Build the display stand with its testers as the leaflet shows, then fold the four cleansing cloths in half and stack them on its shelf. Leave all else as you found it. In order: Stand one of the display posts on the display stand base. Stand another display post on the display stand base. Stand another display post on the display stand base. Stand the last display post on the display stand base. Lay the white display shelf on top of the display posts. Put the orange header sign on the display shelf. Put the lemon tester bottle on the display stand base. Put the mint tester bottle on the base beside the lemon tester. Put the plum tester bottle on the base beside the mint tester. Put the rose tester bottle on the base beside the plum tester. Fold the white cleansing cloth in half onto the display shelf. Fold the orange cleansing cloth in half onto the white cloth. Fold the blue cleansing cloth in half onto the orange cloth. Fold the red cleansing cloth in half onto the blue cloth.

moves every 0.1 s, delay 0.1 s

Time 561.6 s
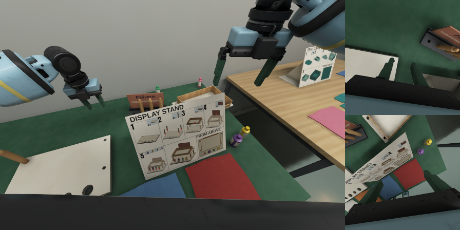C548 R547547323500600500600500498110e607526289 L418593350498600508595500530046e378544280

L539501529498507499500
L539501529498507500500
L539502529497507500500
L539500529498507499500
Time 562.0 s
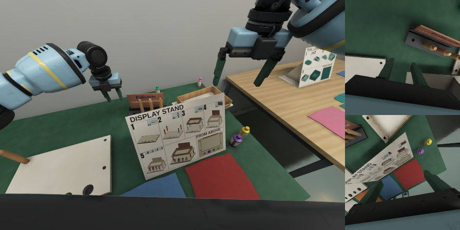C548 R547547323500600500600500498110e607526289 L435594363499600503598500520046e396544295

L539501529498506499500
L537503528498506499500
L530511525499505499500
L521519520500503500500
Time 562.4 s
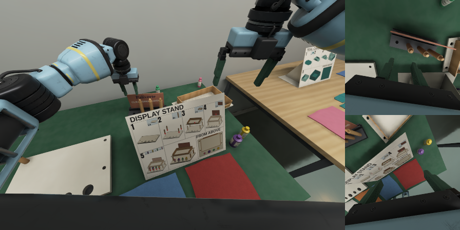C548 R547547323500600500600500498110e607526289 L450597374501600500599499511046e418544304

L511521513
L505517508
L501509504
hold
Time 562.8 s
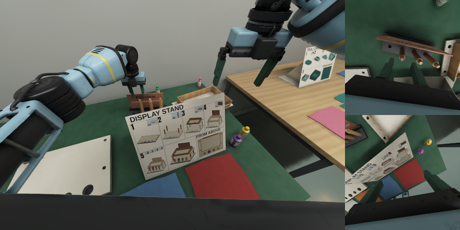C548 R547547323500600500600500498110e607526289 L454604378501600500600499510046e428547305

hold
L499507500
L500515499
L500525499
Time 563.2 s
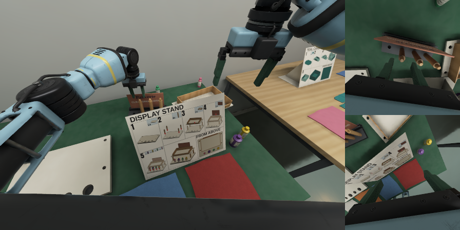C548 R547547323500600500600500498110e607526289 L454607378501600500599499510046e427549305

L500531499
L500534500
L500532501e507512500
L501526500e507509500
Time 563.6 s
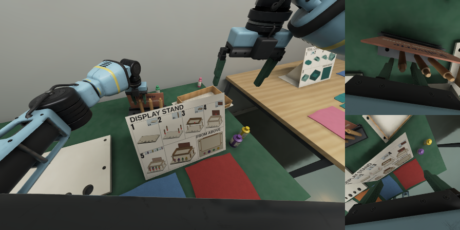C548 R547547323500600500600500498110e607526289 L454620377501600500599499510046e429555305

L501518500e506508499
L500509501e504505499
L500505500
L500500500
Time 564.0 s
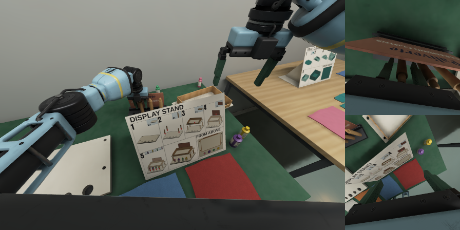C548 R547547323500600500600500498110e607526289 L454625377501600500599499510046e431558304

L500499500500500501460
L500500500500500501460
L500500500500500500461
hold
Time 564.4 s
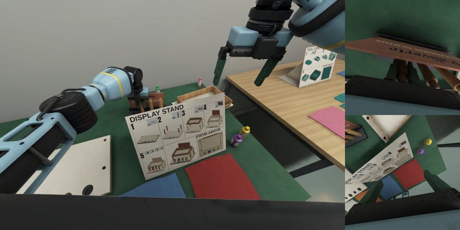C548 R547547323500600500600500498110e607526289 L454625377500600500599500510022e431557304

hold
hold
L501497500
L501495500
L500491500
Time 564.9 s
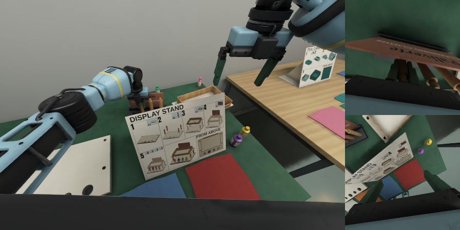C548 R547547323500600500600500498110e607526289 L454624377500600500599500510021e431557305

L500489500
L500488500
L500489499
L500488499
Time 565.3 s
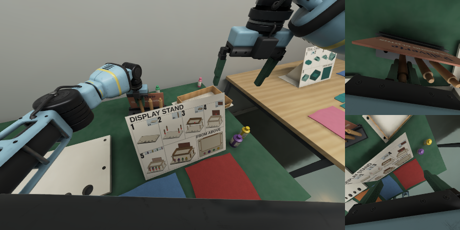C548 R547547323500600500600500498110e607526289 L454619377500600500599500510021e429555305

L500488500
L500488500
L500489500
L500491500
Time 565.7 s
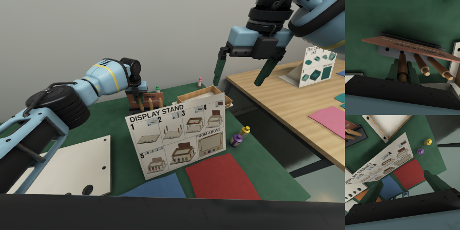C548 R547547323500600500600500498110e607526289 L454614377500600500599500510021e427552305

L500494500
L500497500
hold
hold
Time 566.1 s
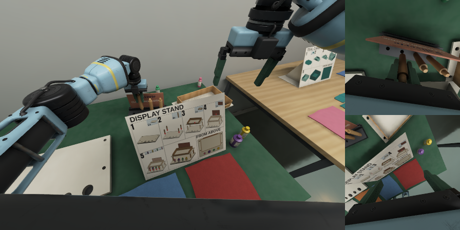C548 R547547323500600500600500498110e607526289 L454613377500600500599500510021e427552305

L495499495500499500500
L490497490
L483496484500498500500
L480495479500497500500e459496489
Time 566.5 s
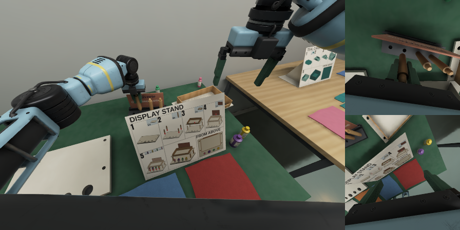C548 R547547323500600500600500498110e607526289 L450612374500600500599500512021e418552303

L477495477500496500500e458496487
L477494477499496500500e462497486
L478496476499497500500e465499485
L478494477500497500500e467498484
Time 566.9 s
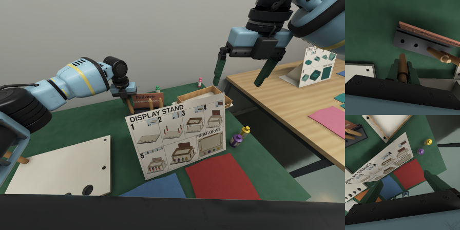C548 R547547323500600500600500498110e607526289 L440609364500600501599500517021e401550297

L478495478500497499500e470498483
L477497476499497499500e471499482
L476497475499496500500e471498480
L475498473499496500500
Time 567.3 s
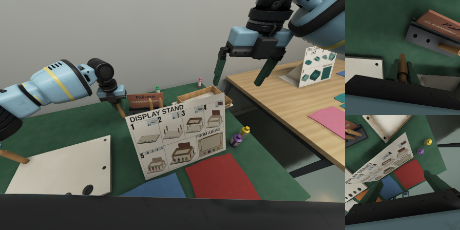C548 R547547323500600500600500498110e607526289 L430608354500600500597500522021e387550289

L473499472500496500500
L472500471500496500500
L472500470499496500500
L472501469499496500500
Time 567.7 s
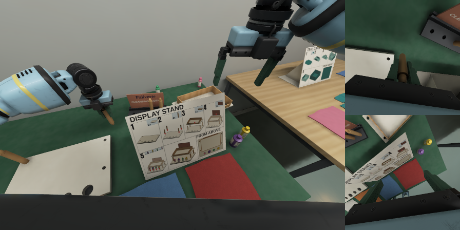C548 R547547323500600500600500498110e607526289 L418607341500600501596500528021e375550277

L472501470499496500500
L472501470500496500500
L472501470500496500500
L472501470500496500500
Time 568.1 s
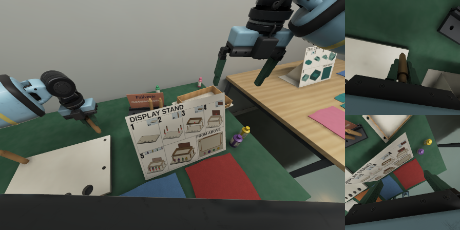C548 R547547323500600500600500498110e607526289 L406607328500600501594500534021e365549262

L472501470499496500500
L472501470499496500500
L472501470500496500500
L472501470500496500500
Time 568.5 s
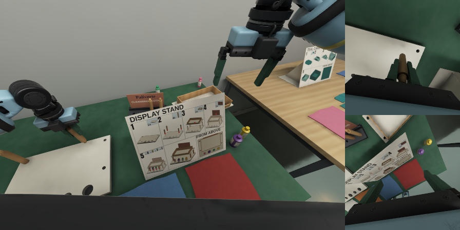C548 R547547323500600500600500498110e607526289 L394608315500600500592500539021e358547246

L472501470500496500500
L472501471499496500500
L472501470499495500500
L473501470500495499500
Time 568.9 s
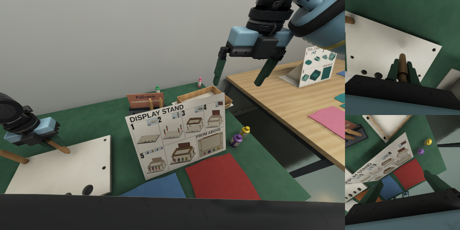C548 R547547323500600500600500498110e607526289 L382608302500600500589500545021e355544230

L473501470500496500500
L472501470500496500500e500495462
L472501471500496500500
L472501471500496500500
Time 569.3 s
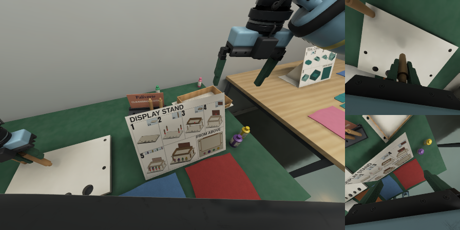C548 R547547323500600500600500498110e607526289 L370609290500600501586500551021e355541214

L472501470499496500500
L472501470499496500500
L473501471500496500500
L472501471500496500500
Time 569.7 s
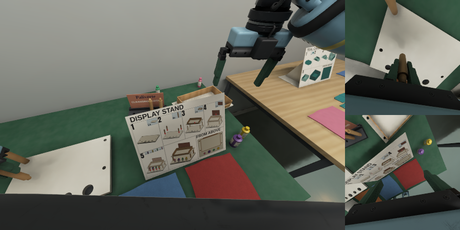C548 R547547323500600500600500498110e607526289 L357609277500600500583500556021e357538200

L472500470500496500500e509497473
L473501471500496500500e509499475
L478501477500497500500
L484500484500498500500
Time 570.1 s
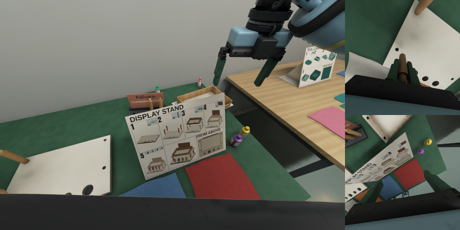C548 R547547323500600500600500498110e607526289 L346609265500600500580500560021e361537190

L491500491
hold
hold
L501500500
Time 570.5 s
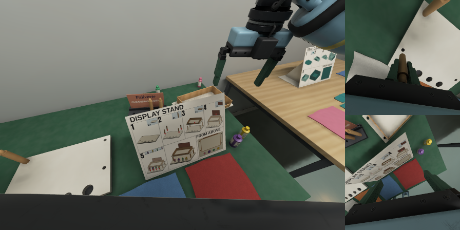C548 R547547323500600500600500498110e607526289 L344609262500600500579500561021e362537189

L501501500
L500503501500499500500
L499506502
L498510504
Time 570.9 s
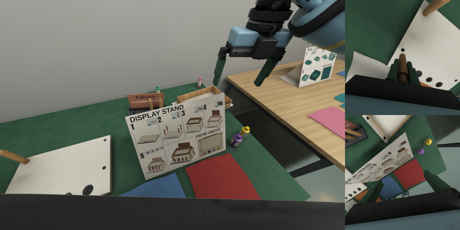C548 R547547323500600500600500498110e607526289 L344611263500600500579500562021e361537189

L498512505
L498514504
L499514502
L500511501
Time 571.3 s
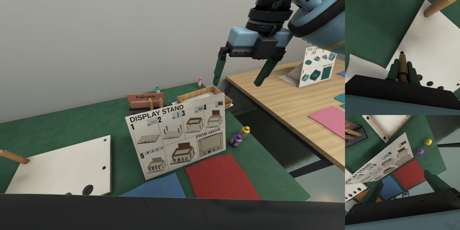C548 R547547323500600500600500498110e607526289 L343616264500600500579500561021e360537192

L500508500
L500505500
hold
L500500500
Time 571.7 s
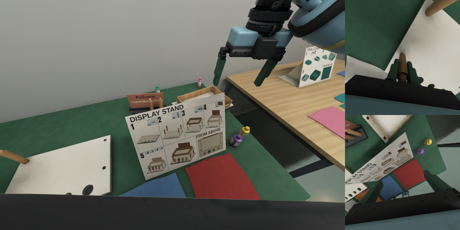C548 R547547323500600500600500498110e607526289 L343619264500600500579500562021e360537193

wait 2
L500502500
L500504500
L500505500
L500505500
